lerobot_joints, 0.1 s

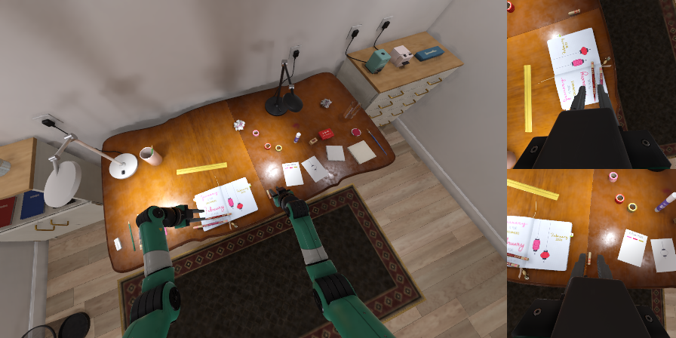R joints -7 11 69 5 -48 -10, 440 -130 201, 52 13 -85, 25 -97 0, 22. L joints 17 19 64 -156 86 75, 364 211 213, 8 -40 -91, -99 -10 -5, 22. Torso joints 606. Base. Camera 255 -7 987, 36 -4 -93, -12 -99 0
{"right_j1.pos": -6.8, "right_j2.pos": 11.2, "right_j3.pos": 68.7, "right_j4.pos": 5.4, "right_j5.pos": -48.1, "right_j6.pos": -10.2, "right_grip.pos": 27, "left_j1.pos": 17.4, "left_j2.pos": 19.0, "left_j3.pos": 64.3, "left_j4.pos": -156.2, "left_j5.pos": 86.0, "left_j6.pos": 75.5, "left_grip.pos": 28, "t1.pos": 606.1, "forward.pos": 0.0, "left.pos": 0.0, "turn_left.pos": 0.0}

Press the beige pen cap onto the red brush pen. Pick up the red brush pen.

{"right_j1.pos": -6.8, "right_j2.pos": 11.6, "right_j3.pos": 66.6, "right_j4.pos": 5.6, "right_j5.pos": -46.5, "right_j6.pos": -10.4, "right_grip.pos": 27, "left_j1.pos": 17.4, "left_j2.pos": 19.3, "left_j3.pos": 62.4, "left_j4.pos": -156.1, "left_j5.pos": 84.5, "left_j6.pos": 74.8, "left_grip.pos": 27, "t1.pos": 580.6, "forward.pos": -0.1, "left.pos": -0.1, "turn_left.pos": 0.0}
